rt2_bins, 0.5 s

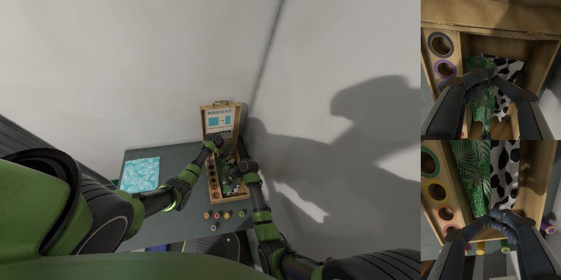R 408 -42 110, 2 -4 -100, 35 -94 4, 0, tips 0 -8 145, 12 6 145, -12 6 145. L 586 30 105, 1 -2 -100, 35 -94 2, 0, tips 0 9 145, 12 -6 145, -12 -6 145. Base. Camera 104 15 976, 56 12 -82, 22 -98 0

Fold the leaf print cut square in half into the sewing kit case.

0 135 108 105 120 125 128 255 128 128 128 128 128 128 128 128 128 135 110 105 125 126 128 255 128 128 128 128 128 128 128 128 128 128 128 128
